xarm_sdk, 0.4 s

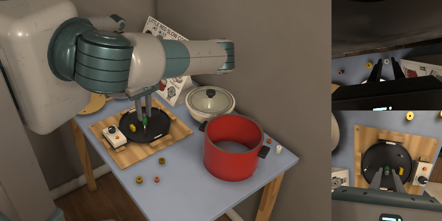R 474 20 72, 0 0 -100, -95 33 0, 31. L 746 415 35, 4 13 -99, 95 -33 0, 33. Base. Camera -306 -674 961, 62 46 -64, 58 -81 -2
right.set_servo_cartesian([473.6, 20.5, 72.0, 179.9, -0.2, -109.0])
right.set_gripper_position(208)
left.set_servo_cartesian([745.9, 415.1, 35.2, -179.8, -7.8, 71.0])
left.set_gripper_position(222)
base.move(0.0, 0.0, 0.0)

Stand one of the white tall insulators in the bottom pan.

right.set_servo_cartesian([508.4, -30.8, 137.6, 179.9, -0.2, -96.5])
left.set_servo_cartesian([745.1, 414.8, 24.1, -180.2, -8.0, 71.0])
left.set_gripper_position(3)
